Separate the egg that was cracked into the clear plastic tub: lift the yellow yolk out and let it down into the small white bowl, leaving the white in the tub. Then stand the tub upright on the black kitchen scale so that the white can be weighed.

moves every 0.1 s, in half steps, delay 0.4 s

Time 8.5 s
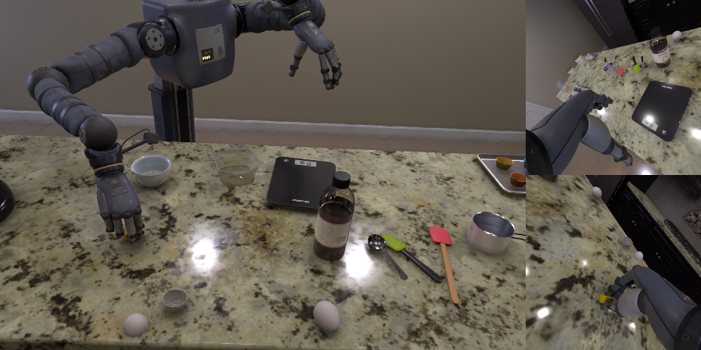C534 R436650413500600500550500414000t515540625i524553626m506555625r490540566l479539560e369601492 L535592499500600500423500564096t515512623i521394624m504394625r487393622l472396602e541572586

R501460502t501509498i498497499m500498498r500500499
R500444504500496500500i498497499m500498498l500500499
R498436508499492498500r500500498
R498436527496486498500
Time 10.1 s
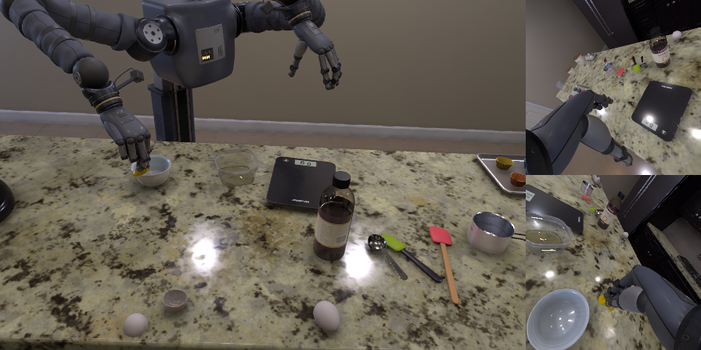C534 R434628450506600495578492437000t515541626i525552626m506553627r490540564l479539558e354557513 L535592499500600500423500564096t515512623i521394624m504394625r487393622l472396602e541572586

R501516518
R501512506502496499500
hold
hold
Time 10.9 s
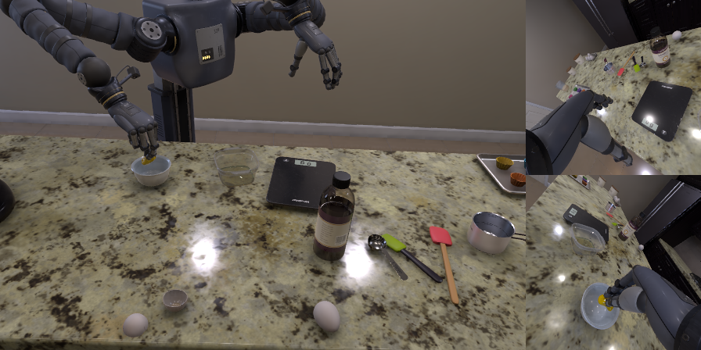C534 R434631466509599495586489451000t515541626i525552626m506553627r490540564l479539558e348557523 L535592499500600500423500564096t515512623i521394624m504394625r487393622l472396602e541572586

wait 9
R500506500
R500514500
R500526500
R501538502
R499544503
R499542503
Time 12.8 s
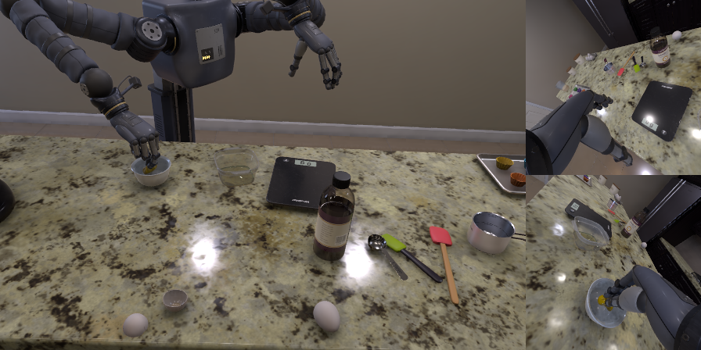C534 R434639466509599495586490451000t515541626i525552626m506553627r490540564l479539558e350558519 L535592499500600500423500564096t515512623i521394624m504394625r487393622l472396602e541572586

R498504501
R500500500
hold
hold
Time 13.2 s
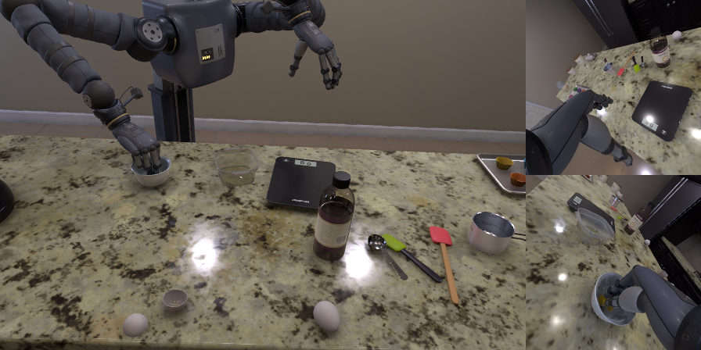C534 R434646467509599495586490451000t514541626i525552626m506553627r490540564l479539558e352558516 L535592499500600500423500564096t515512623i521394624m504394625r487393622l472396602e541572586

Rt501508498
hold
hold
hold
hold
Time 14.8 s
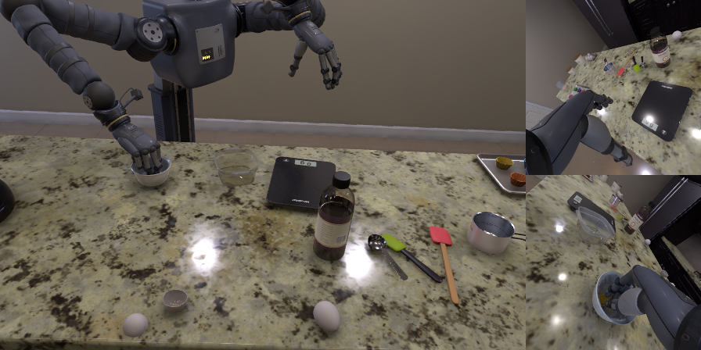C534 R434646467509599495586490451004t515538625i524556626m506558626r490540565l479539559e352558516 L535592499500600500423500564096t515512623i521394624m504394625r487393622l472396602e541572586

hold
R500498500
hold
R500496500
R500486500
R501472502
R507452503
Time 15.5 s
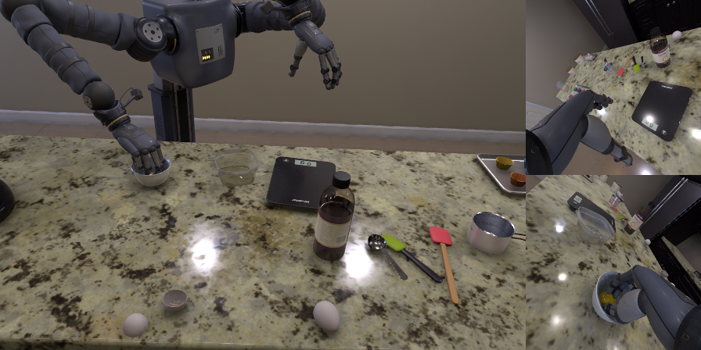C534 R434646467509599495586490451015t515532624i524562625m506562626r490540566l479539560e352558516 L535592499500600500423500564096t515512623i521394624m504394625r487393622l472396602e541572586

R519438505500496500500
R544438506499484503500
R569448510500474504500e514526461
R583468510500468504500e528538438
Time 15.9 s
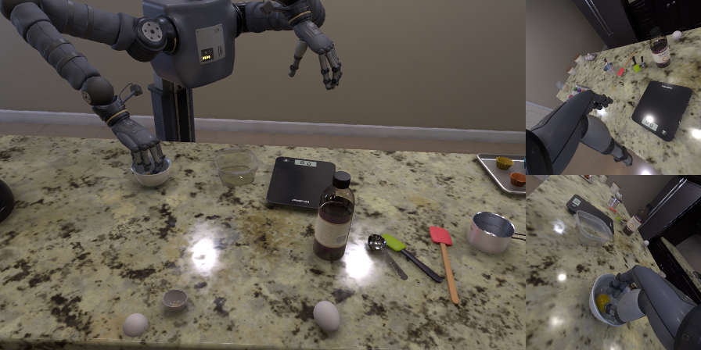C534 R434642467509599495586490451015t515532624i524562625m506562625r490540566l479539560e351558518 L535592499500600500423500564096t515512623i521394624m504394625r487393622l472396602e541572586

R590484509500466504500e536562424
R591494510500464504500
R589498511500464504500
R590500513500464504500
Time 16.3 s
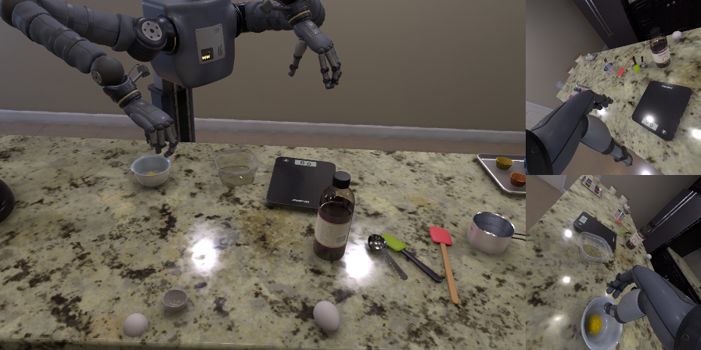C534 R445630468508600496592491463015t515532624i524562625m506562625r490540566l479539560e351560516 L534591499500600500423500564096t515512623i521394624m504394625r487393622l472396602e541572586

R591500510500466504500e602662426
R591504510500466504500e623638441
R588506514500466504500e624596457
R577512514500470504500e603558473
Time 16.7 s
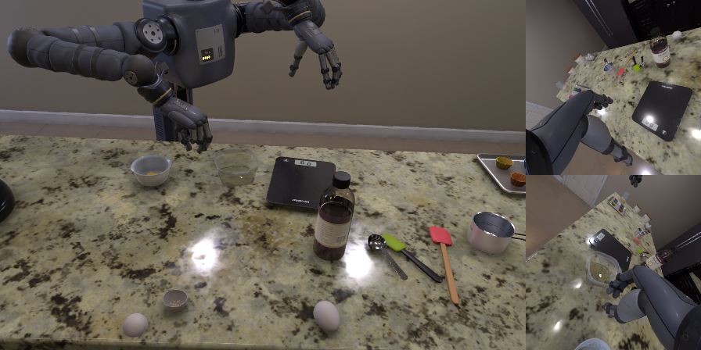C534 R467628471504600498600496493015t515532624i524562625m506562625r490540566l479539560e365588494 L534591499500600500423500564096t515512623i521394624m504394625r487393622l472396602e541572586

R557516510499476503500
R530518507499484503500
R509516504501490502500
R500508500500496500500
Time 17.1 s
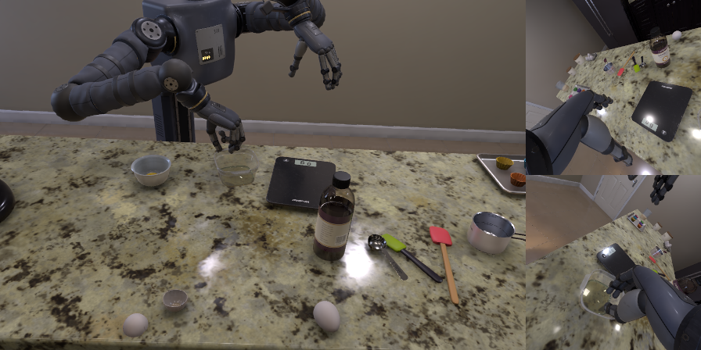C534 R484630473502600500599499515015t515532624i524562625m506562625r490540566l479539560e385608485 L535592499500600500423500564096t515512623i521394624m504394625r487393622l472396602e541572586

hold
hold
hold
Rt500496501i500506501m500502500
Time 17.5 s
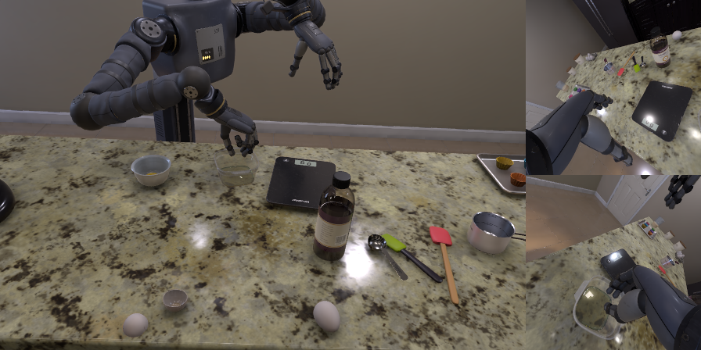C534 R489633474499600500597500526015t515532624i524562625m506562625r490540566l479539560e396613483 L535592499500600500423500564096t515512623i521394624m504394625r487393622l472396602e541572586

Rt499478503i501526501m500515502r500499506l500500502
Rt499455497i500546495m500541498r498515534l500502521
Rt500442484i499555484m498553490r495553548l496527543
Rt498454481i497539484m498551482r496587531l490567535
Rt498473484i497520489m498531485r499577505l490580506
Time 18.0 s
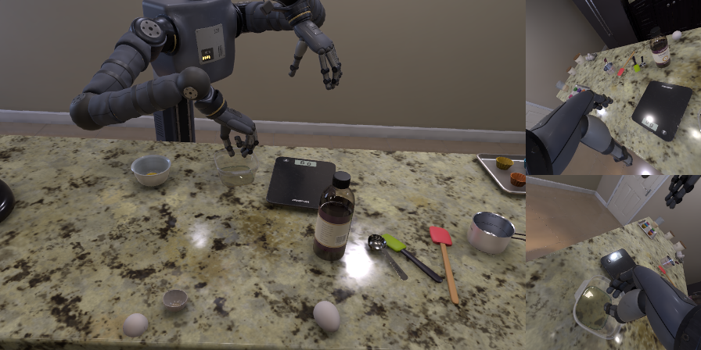C534 R489633474500600500597500526019t515530625i524565626m506563626r490540566l479539560e396613483 L535592499500600500423500564096t515512623i521394624m504394625r487393622l472396602e541572586

Rt501490492i498511492l493558485
Rt502496496m499506496r502514492l500524484
Rt502500500i500501500m500499501r501500501l502503497
R499510503t501509507i500489509m500489508r500489509l504489509
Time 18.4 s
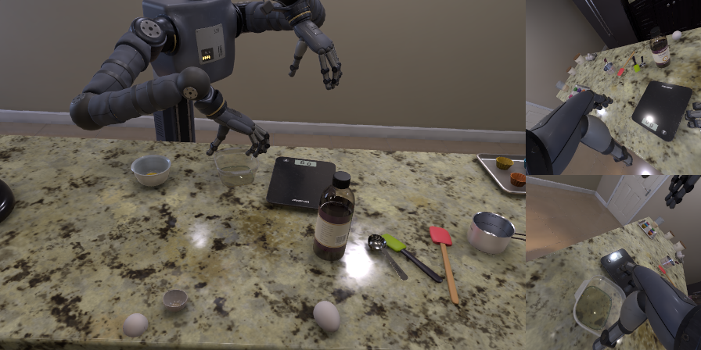C534 R489633474500600500597500526096t514470612i523622612m505621615r485604616l472582606e396613483 L535592499500600500423500564096t515512623i521394624m504394625r487393622l472396602e541572586

R499524505500498500500t500512510m500488510l502489510
R498530504t500512509i500488509m500488509r500488509l501488509
R498530501t500508505i500489508m500488508r500488508l500489507
R500524500i500489507m500487506r500489507l500488507
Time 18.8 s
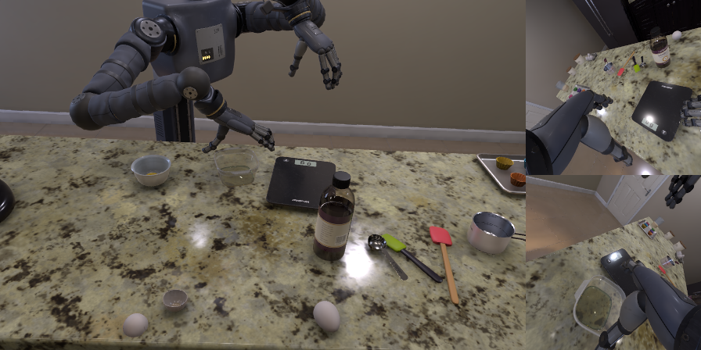C534 R489633474500600500597500526096t515465607i521628608m504628610r488628606l470619590e396613483 L535592499500600500423500564096t515512623i521394624m504394625r487393622l472396602e541572586

R501514502t500504502i500487506m500488504r500488504l500492504
R501506502t500505503i500485504m500488502r500487502l500493503
Rt500507504m500490501r500489501l500490503
Rt500498499i500504499m500487501r500487500l500494502
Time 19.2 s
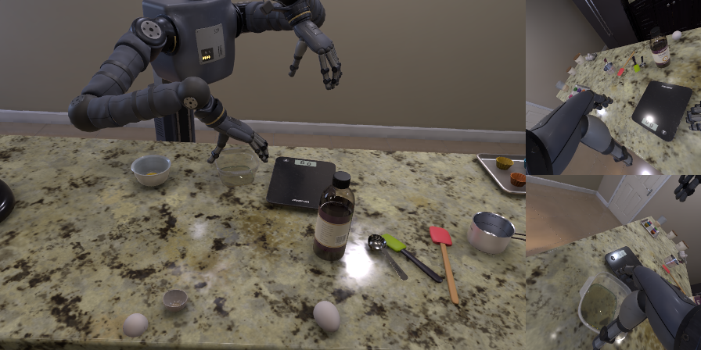C534 R489640474500600500596500527096t515478618i521613620m504612622r487613619l472603603e394615484 L535592499500600500423500564096t515512623i521394624m504394625r487393622l472396602e541572586

Rt500499499i500499500m500499500r500495500l500504498
Rt500510503i500495501r501500500l500508497
Rt498513505i500491502r500499500
Rt499510504m500499500r500498500l499505498
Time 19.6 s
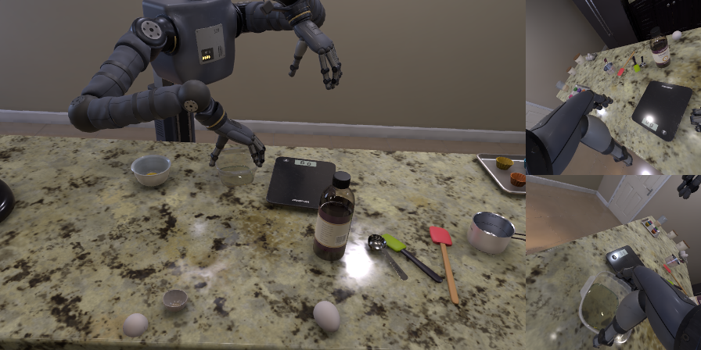C534 R489641474500600500596500526096t515480620i521601625m504599625r487598622l473589609e394615484 L535591499500600500423500564096t515512623i521394624m504394625r487393622l472396602e541572586

Rt500507502r500498500l499502499
Rr500497501
hold
R500496500t499505501
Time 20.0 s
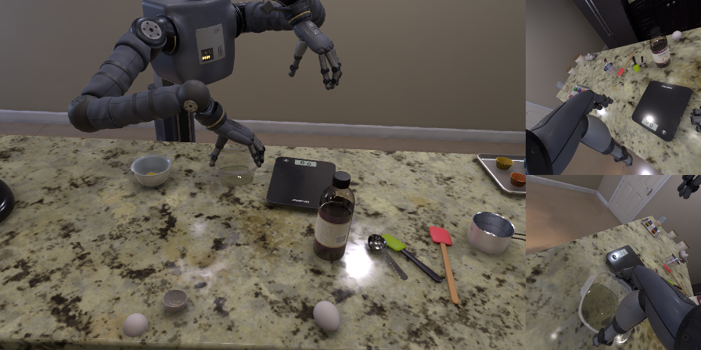C534 R489641474500600500596500526096t515482620i521601625m504599625r487597621l473593608e394615484 L535591499500600500423500564096t515512623i521394624m504394625r487393622l472396602e541572586

R500488500t499504501r500498500
R500472500
R500456500
R501456502
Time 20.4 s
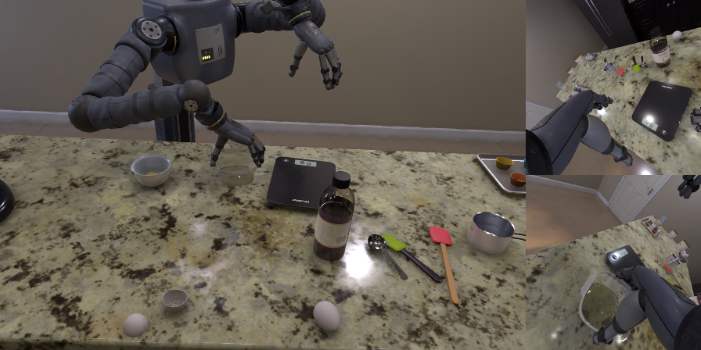C534 R489641474499600500596501527096t517484621i521602625m504599625r487597622l473591608e394615484 L535592499500600500423500564096t515512623i521394624m504394625r487393622l472396602e541572586

R501468502
R500484500
R500494500
hold
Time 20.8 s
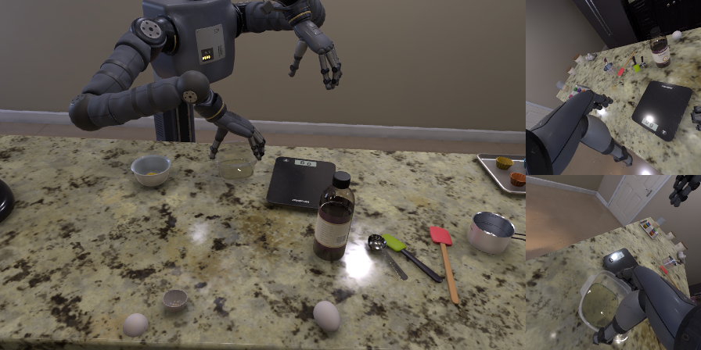C534 R489634474500600500596500527096t516483621i521602625m504599625r487598621l473591608e395614483 L535592499500600500423500564096t515512623i521394624m504394625r487393622l472396602e541572586

hold
R504496500
R512496497
R526496493
R540496489
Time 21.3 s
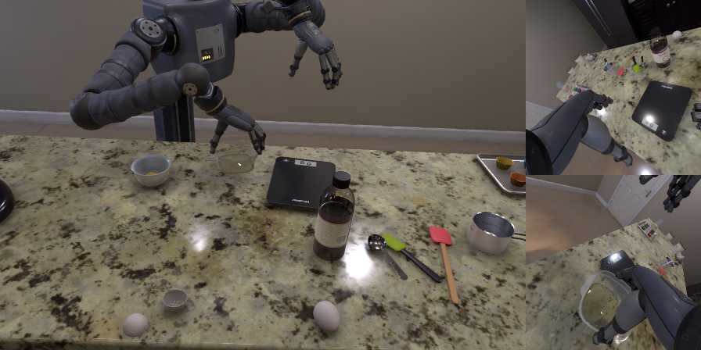C534 R489631474500600500596500526096t516483621i521602625m504599625r487598621l473591608e396612483 L535592499500600500423500564096t515512623i521394624m504394625r487393622l472396602e541572586

R554496486
R567498483
R579498480
R587498477499502498500
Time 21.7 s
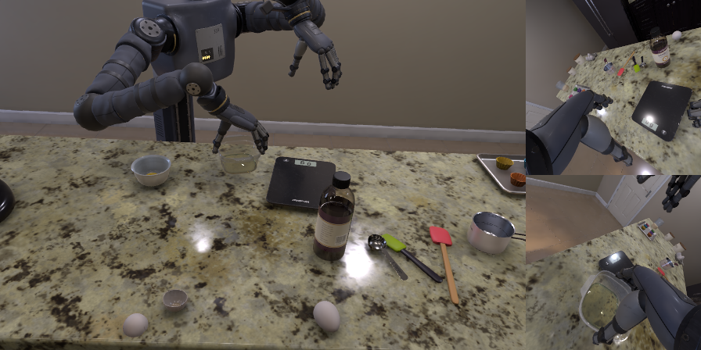C534 R492631474500600500596500526096t516483621i521602625m504599625r487598621l473591608e400613482 L534591499500600500423500564096t515512623i521394624m504394625r487393622l472396602e541572586

R587500477
R582502481
R571502482
R562506483
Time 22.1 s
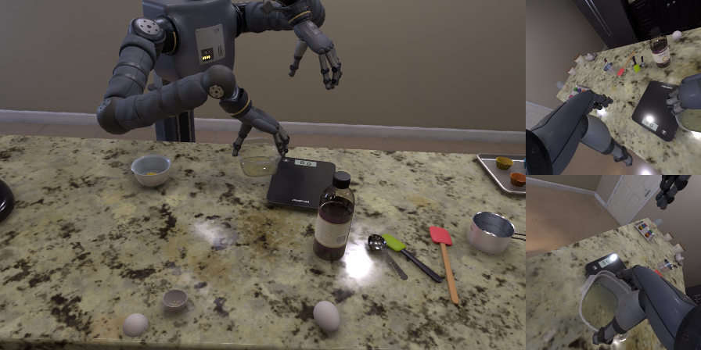C534 R506630470499600501596500527096t516483621i521602625m504599625r487598621l473591608e415614481 L535592499500600500423500564096t515512623i521394624m504394625r487393622l472396602e541572586

R552510485
R543514490
R531516493
R518518496
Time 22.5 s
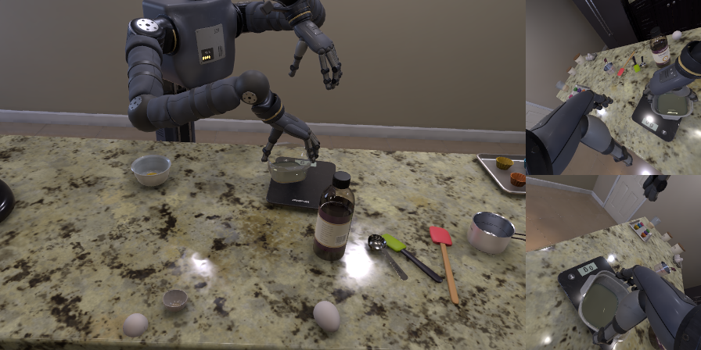C534 R524631465500600501597500526096t516483621i521602625m504599625r487598621l473592608e434612483 L535592499500600500423500564096t515512623i521394624m504394625r487393622l472396602e541572586

R506516499
R500510500
R497504499
hold
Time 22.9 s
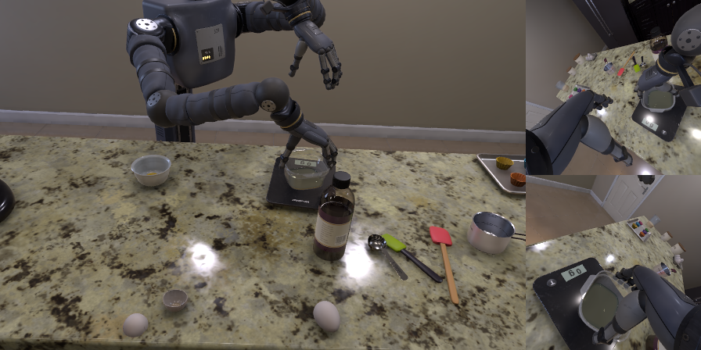C534 R534634462500600500597500526096t516483621i521602625m504599625r487598621l473592608e444610485 L535592499500600500423500564096t515512623i521394624m504394625r487393622l472396602e541572586

hold
hold
Rt499502501i500497501m500499501r500499500l500501500
Rt501500500i500499500m500499500r500500501l500499500
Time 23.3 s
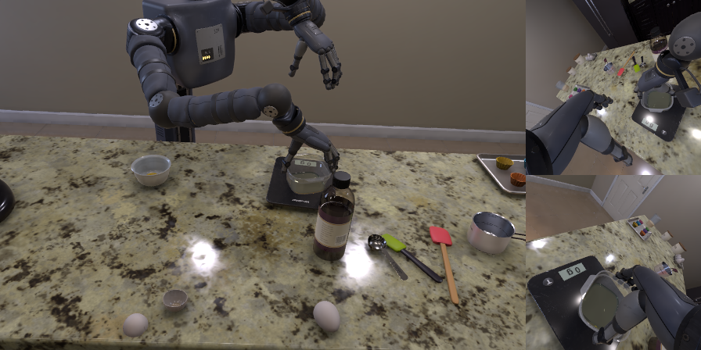C534 R534636462500600500597500526096t516483621i521602625m504599625r487598621l473592608e444611486 L535592499500600500423500564096t515512623i521394624m504394625r487393622l472396602e541572586

Rt500499499i500501500m500502500r500502500l500501499
Rt500498498i500502500m500503500r500503500l500503499
Rt499497498i500503500m500504500r500504500l500503499
Rt499495497i500509496m500512497r500511498l500507497
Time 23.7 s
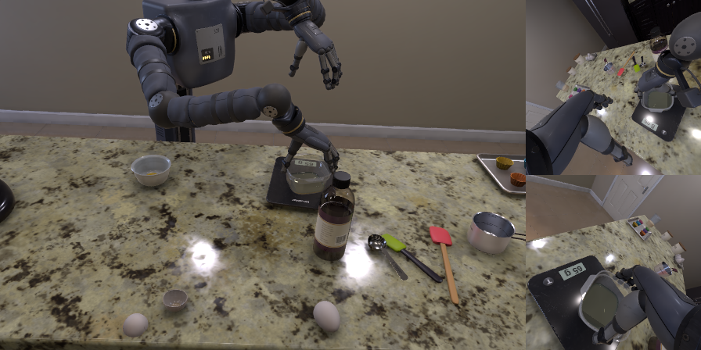C534 R534636462500600500597500526096t516483621i521602625m504599625r487598621l473592608e444611486 L535592499500600500423500564096t515512623i521394624m504394625r487393622l472396602e541572586

Rt499486490i500519488m500521490r500521491l499522486
Rt499487489i499520486m500518490r500517491
Rt499493495i500512491m500510493
Rt500502501i500502497m500503497r500505496l500506495
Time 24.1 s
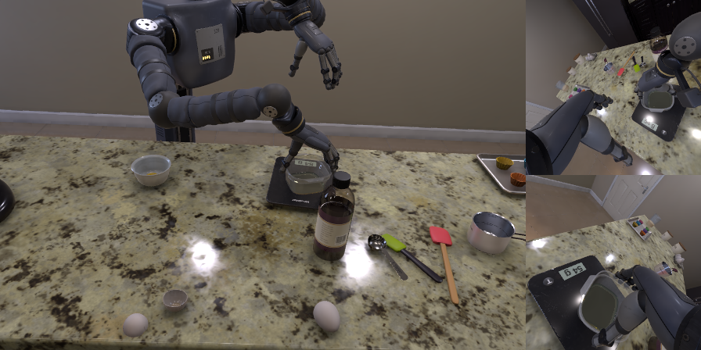C534 R534636462500600500597500526096t516480619i522606624m504602625r487601622l473595607e444611486 L535592499500600500423500564096t515512623i521394624m504394625r487393622l472396602e541572586

Rt500503503i500498501m500501499l500504496
hold
R501496502t500502502
R501490502
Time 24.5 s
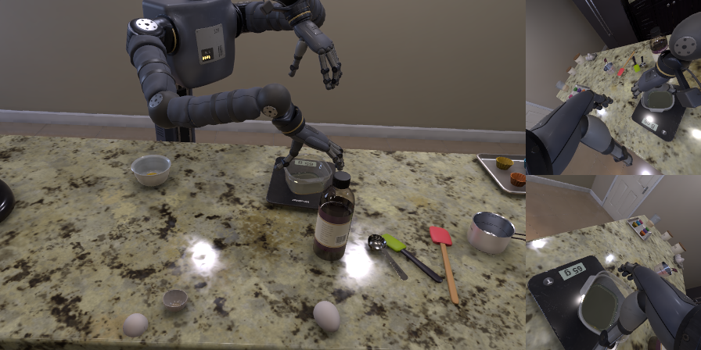C534 R534636462500600500597500526096t515466609i521624612m504622616r487620613l472615594e444611486 L535592499500600500423500564096t515512623i521394624m504394625r487393622l472396602e541572586

R500478500l500501499
R500464500
R500450500
R501434502
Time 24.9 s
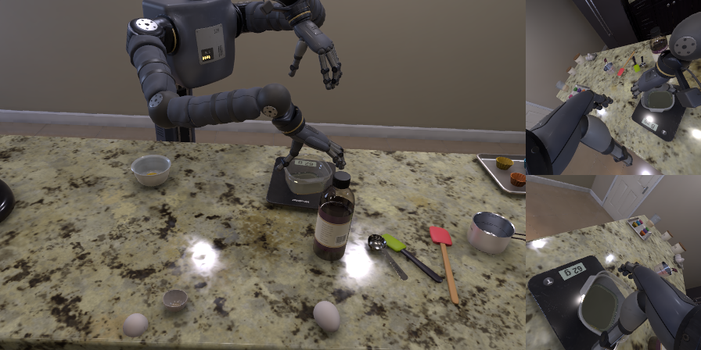C534 R534636462500600500597500526096t515470612i521622613m504623615r487623611l471618591e444611486 L535592499500600500423500564096t515512623i521394624m504394625r487393622l472396602e541572586

R499428503
R498428501
R500442500
R501460502
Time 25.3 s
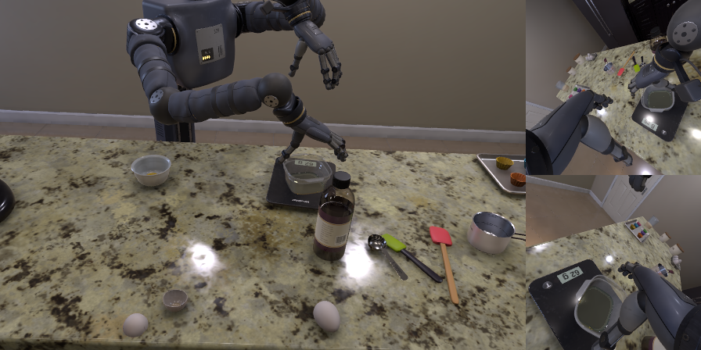C534 R534629462500600500597500526096t515471613i521622613m504623615r487623611l471619590e445607485 L535592499500600500423500564096t515512623i521394624m504394625r487393622l472396602e541572586

R500480500e501480497
R500492500
hold
R500500500
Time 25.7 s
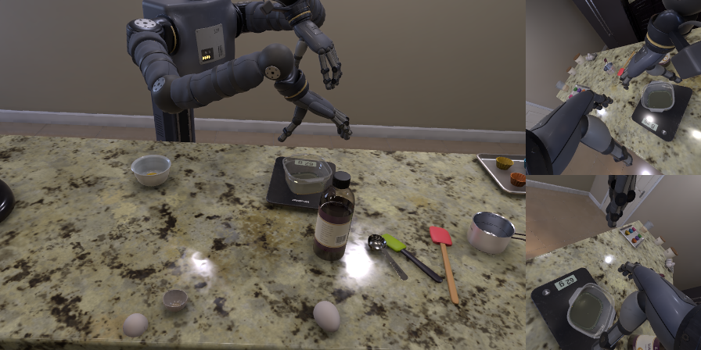C534 R534614462500600500597500526096t515471613i521622613m504623615r487623611l471619590e448599485 L535592499500600500423500564096t515512623i521394624m504394625r487393622l472396602e541572586

hold
hold
hold
hold
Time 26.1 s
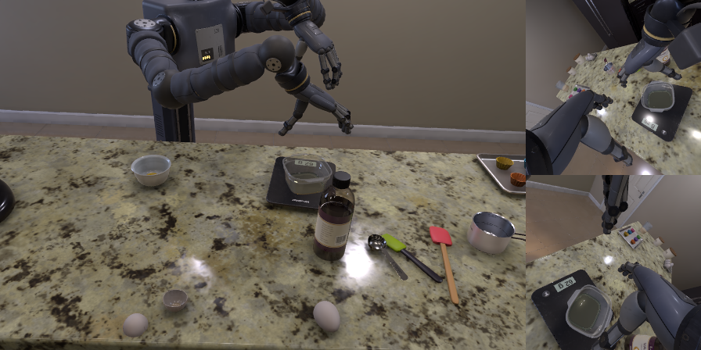C534 R534611462500600500597500526096t515471613i521622613m504623615r487623611l471619590e448597484 L535592499500600500423500564096t515512623i521394624m504394625r487393622l472396602e541572586

hold
hold
hold
hold
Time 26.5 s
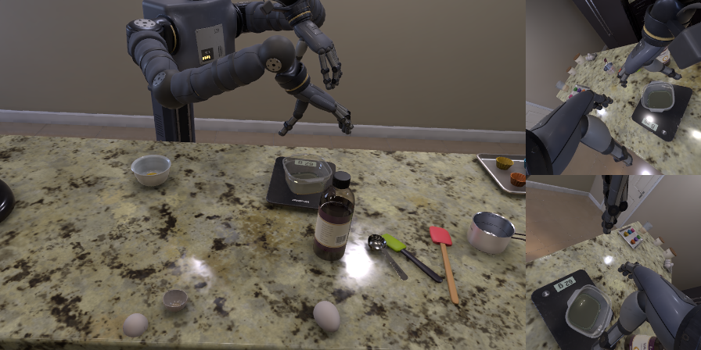C534 R534611462500600500597500526096t515471613i521622613m504623615r487623611l471619590e448597485 L535592499500600500423500564096t515512623i521394624m504394625r487393622l472396602e541572586

hold
hold
hold
hold
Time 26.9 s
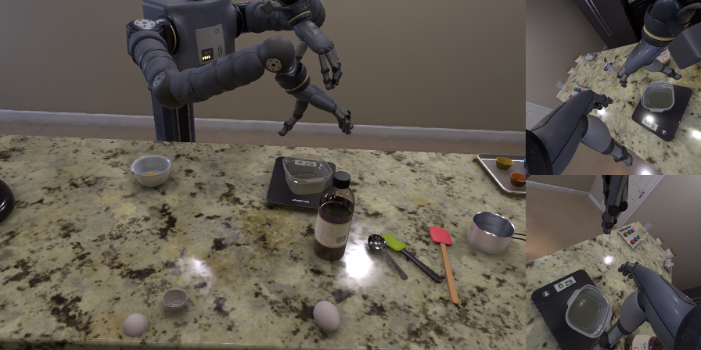C534 R534611462500600500597500526096t515471613i521622613m504623615r487623611l471619590e448597485 L535592499500600500423500564096t515512623i521394624m504394625r487393622l472396602e541572586

done
